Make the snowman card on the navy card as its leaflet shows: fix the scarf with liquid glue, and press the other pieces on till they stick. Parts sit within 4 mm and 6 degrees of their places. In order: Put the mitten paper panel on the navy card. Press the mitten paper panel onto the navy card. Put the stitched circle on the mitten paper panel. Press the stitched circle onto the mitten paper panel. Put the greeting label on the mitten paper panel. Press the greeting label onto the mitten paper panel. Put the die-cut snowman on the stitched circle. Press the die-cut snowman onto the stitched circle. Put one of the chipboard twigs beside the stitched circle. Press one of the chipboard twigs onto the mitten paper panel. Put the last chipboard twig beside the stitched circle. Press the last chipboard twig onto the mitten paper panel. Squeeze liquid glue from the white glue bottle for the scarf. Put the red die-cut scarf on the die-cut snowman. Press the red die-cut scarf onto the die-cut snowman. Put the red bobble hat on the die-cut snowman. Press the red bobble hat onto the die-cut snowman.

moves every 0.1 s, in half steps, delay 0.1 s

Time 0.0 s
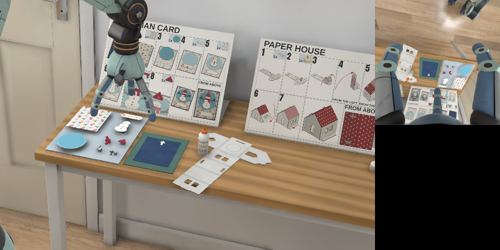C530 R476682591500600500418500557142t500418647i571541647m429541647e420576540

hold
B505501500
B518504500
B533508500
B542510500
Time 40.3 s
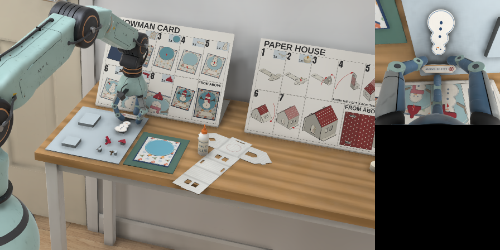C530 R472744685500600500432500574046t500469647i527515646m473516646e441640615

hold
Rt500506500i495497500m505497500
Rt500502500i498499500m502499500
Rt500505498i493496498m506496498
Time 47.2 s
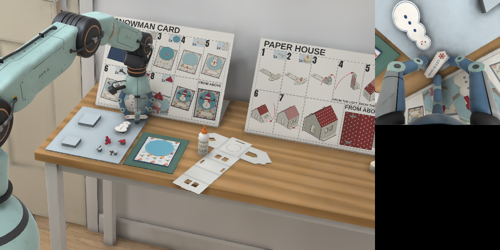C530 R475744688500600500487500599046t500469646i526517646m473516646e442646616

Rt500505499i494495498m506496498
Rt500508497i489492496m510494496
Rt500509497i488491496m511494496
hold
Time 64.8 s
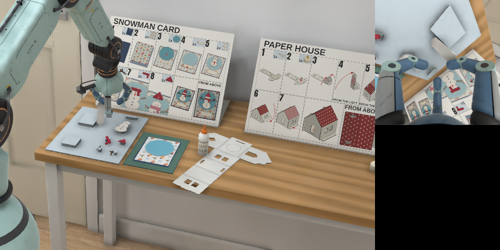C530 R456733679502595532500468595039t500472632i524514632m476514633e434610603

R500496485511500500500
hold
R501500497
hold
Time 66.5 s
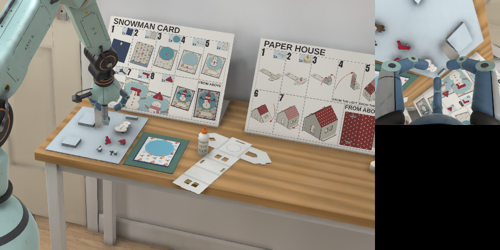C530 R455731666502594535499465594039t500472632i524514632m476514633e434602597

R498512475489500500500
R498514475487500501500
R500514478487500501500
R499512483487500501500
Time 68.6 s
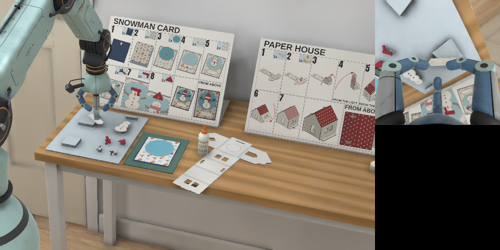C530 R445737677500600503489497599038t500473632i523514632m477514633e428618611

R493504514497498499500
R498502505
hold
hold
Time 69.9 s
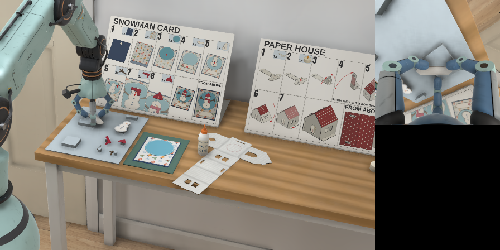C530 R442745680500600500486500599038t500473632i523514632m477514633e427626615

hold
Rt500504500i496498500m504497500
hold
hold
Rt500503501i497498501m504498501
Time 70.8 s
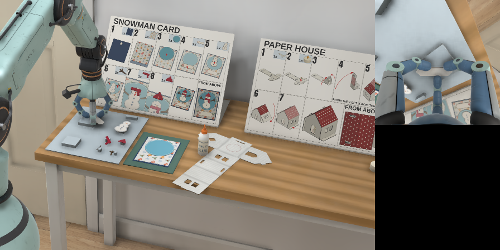C530 R442745680500600500486500599028t500478633i519511633m480511633e427626615

hold
Rt500501500
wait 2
R500496500
R498488496
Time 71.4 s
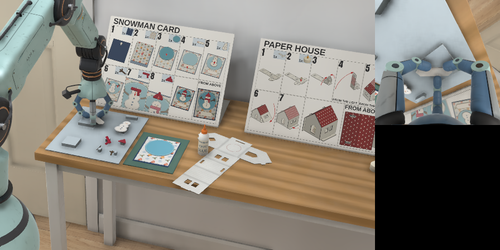C530 R442745680500600500486500599027t500478632i519510632m481511632e427627615

R494476485500492500500
R488470470500482500500
R481478454500470500500m504497498
R476490441500462500500i497501499
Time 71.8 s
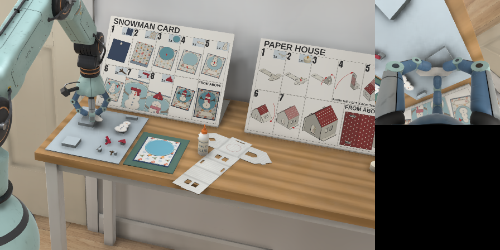C530 R440741677500600500480500598027t500478632i518509632m481511633e426621613

R473496435498460501500
R473498435498458501500t500501499i498501500
R474500437500458500500i498500499m504498498
R475502439500460500500
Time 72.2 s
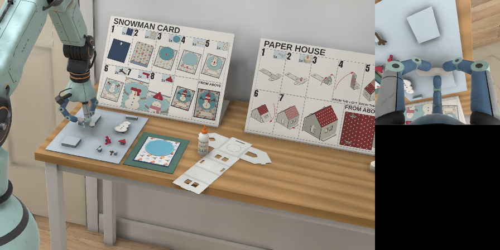C530 R435740663500600500451500587027t500478632i518510632m480511633e424611607

R479508448498468501500
R484512461498476501500
R492512480498484501500
R497512493498492501500
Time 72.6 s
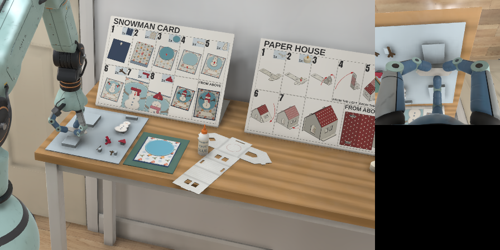C530 R430741652500600501431499572027t500478632i518509632m480511633e423606604

R499508498
R500502500500500500500
hold
hold
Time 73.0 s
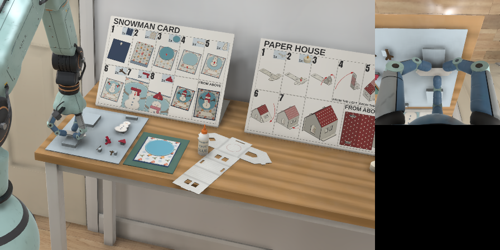C530 R429743651500600500428500570027t500478632i518509632m480511633e423606605

hold
R501504502
R500508500
R500508500500502500500
R500508500
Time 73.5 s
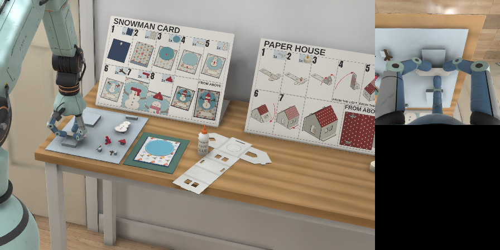C530 R429744651500600500428500570027t500478632i518509632m480511633e423607605

R502508499
R502506499
R500504500
Rm503498499
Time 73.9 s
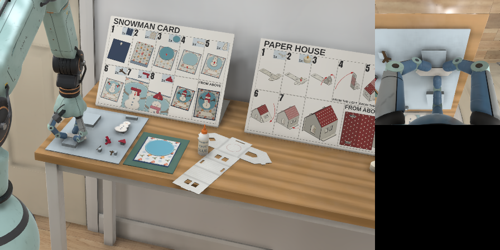C530 R430745651500600500429500570027t500478632i518509632m480511633e423608606

Ri499500500m501499500
Rt500499500i501501500m499501500
Rt500496500i503502500m497502500
Rt500494500i505503500m495503500
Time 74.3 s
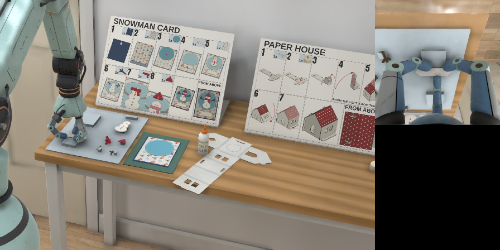C530 R429745651500600500429500570028t500478632i518510632m480511633e423608606

Rt500494501i506504501m494504500
Rm495503500
Rm496503499
Ri502501500
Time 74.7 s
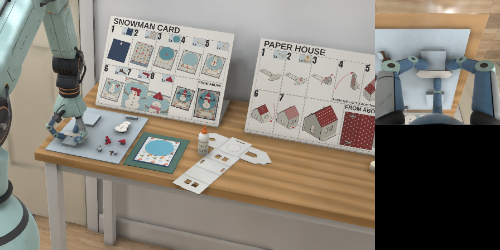C530 R429745651500600500429500570041t500472632i524513632m474515633e423608606

R500500500t500499500i501501500m499501499
Rt500499500
Rm501500500
Rm501499500
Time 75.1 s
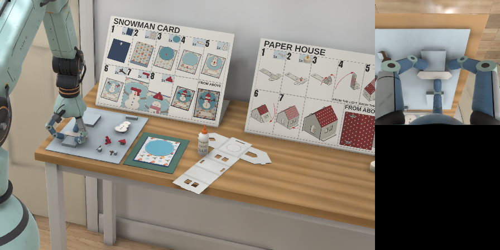C530 R429745651500600500429500570044t500471632i525514632m472516632e423608606

Rm502499500
hold
Rm502498500
Rm502498500
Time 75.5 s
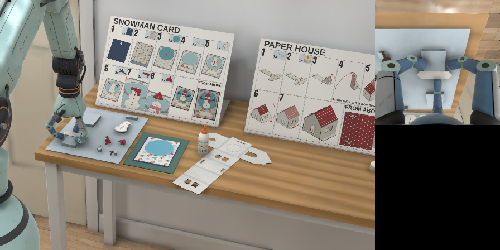C530 R429745651500600500429500570044t500471632i525514632m473516632e423608606

Rm503498500
hold
hold
Rm503498499
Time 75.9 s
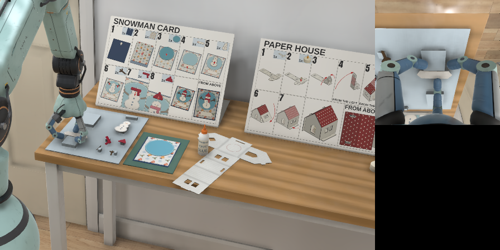C530 R429745651500600500429500570043t500471632i525514632m473516633e423608606

Rm504498499
hold
Rm504497498
hold
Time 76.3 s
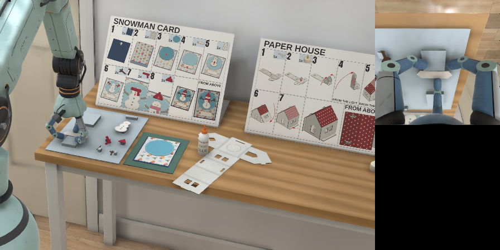C530 R429745651500600500429500570043t500471632i525514632m473516634e423608606

Rm504497498
R499498498m505497498
R499496498
R499494498m505497497
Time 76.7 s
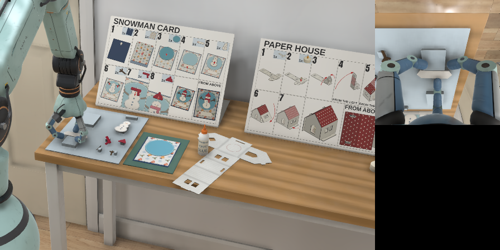C530 R429745651500600500429500570043t500471632i525514632m474515633e423608606

R499494498
R498494496m505497497
R499492498
R499492498m500499500
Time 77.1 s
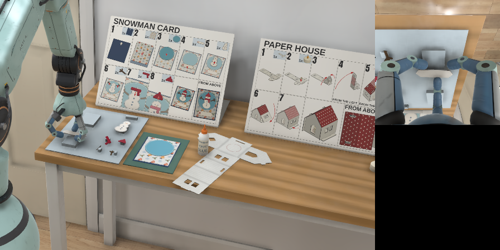C530 R429744651500600500429500570039t500471632i525514632m478513631e423607605

R500492496m499500501
R500492494m498501501
R500494494m498502501
R498496494m497502501
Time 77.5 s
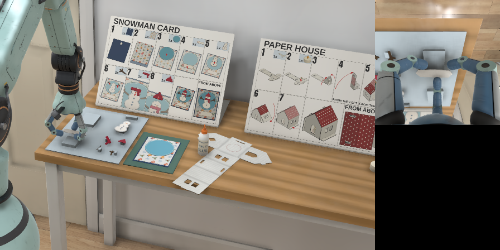C530 R429742650500600500429500570040t500471633i525514632m477513631e423605604

R498496494m497502501
R497496493m498501501
R499496492m498501501
R498496490
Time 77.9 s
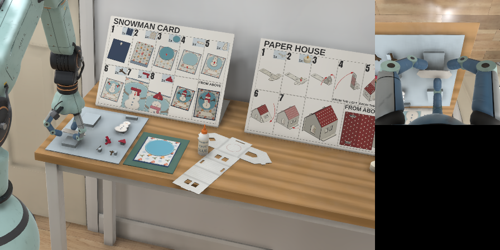C530 R429741648500600500429500570042t500471633i525514632m475515632e422604603

R498498490
R498498490m500500501
R498500490
R498500490
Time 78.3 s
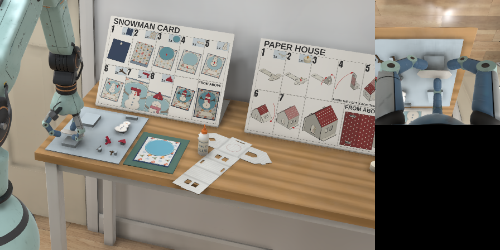C530 R428740646500600500429500570043t500471633i525514632m474515633e422603602

R498500490
R498500494m501500499
hold
hold
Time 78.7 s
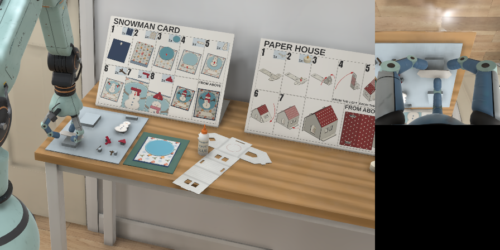C530 R428740645500600500429500570043t500471633i525514632m474515633e422602602

hold
hold
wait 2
R503494501m500499500
R505490502t500496502i505503504m494502504
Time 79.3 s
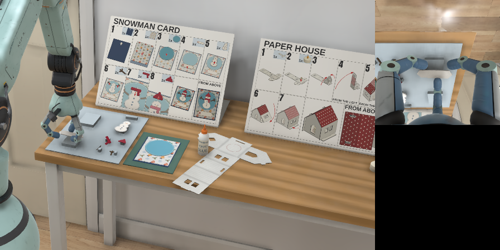C530 R428740645500600500429500570042t500471633i525514632m475515633e422602602

R508484503t500492509i515509514m481510515
R508482503t500472514i525514513m468518514
R507484501t500470511i527515509m471517508
R507488501t500463505i528516503m474516501
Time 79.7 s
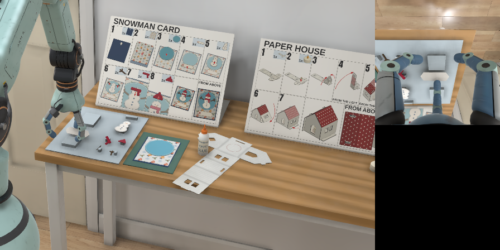C530 R429737645500600500429500570086t500453645i543525646m451527647e422600600

Rt500471500i523514500m482511499
Ri515509499
hold
hold
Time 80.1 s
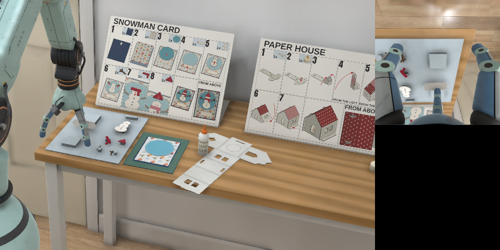C530 R430736645500600500429500570142t500418646i571541647m429541647e423599599

hold
hold
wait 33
R500506500
R500512500
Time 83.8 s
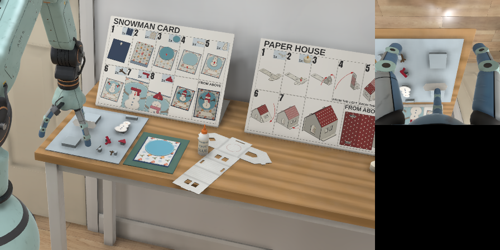C530 R430736645500600500429500570142t500417646i571541647m428541647e423599599

R500514500
R500512500
R500510500
R499508498
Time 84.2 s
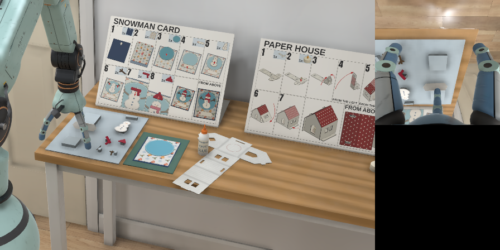C530 R430738645500600500429500570142t500417646i571541647m428541647e423601601

hold
R498502496
R498500494m501500500
R499500492
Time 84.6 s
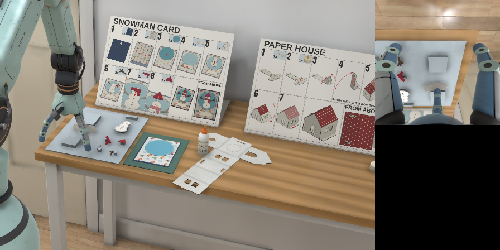C530 R430740645500600500429500570142t500417646i571541647m428541647e423602601

R498500490
R498500490
R496502491
R497504493
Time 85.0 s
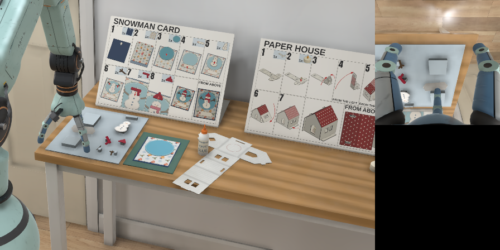C530 R429740643500600500429500570142t500417646i571541647m429541647e423601600

R499504492
R498504490
R498506490
R497506493
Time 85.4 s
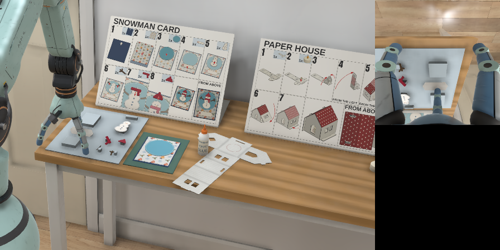C530 R429740641500600500429500570142t500417646i571541647m429541647e423601600

R498506494
R498504494
R500502496m499500500
hold
